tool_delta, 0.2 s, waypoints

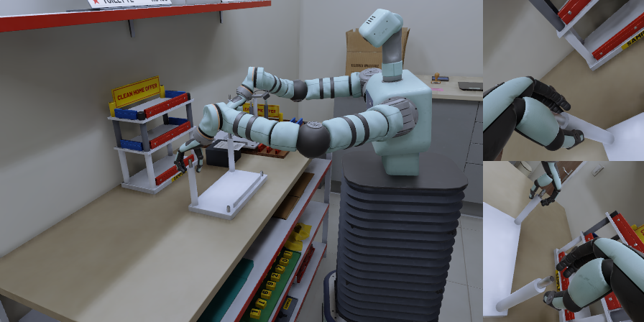R -58 425 1286, -13 99 -6, -84 -14 -53, 32, tips 12 17 104, 18 62 105, 3 62 105. L -182 478 1040, -1 100 -1, 98 1 -18, 32, tips 13 -17 105, 17 -61 105, 3 -62 106. Base. Camera 1507, -2 40 91, 100 5 0

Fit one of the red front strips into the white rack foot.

R480458498503500515501t500500500i500500500m500499500 L500499489500500500499t500500500i500500500m500499500 B500500500
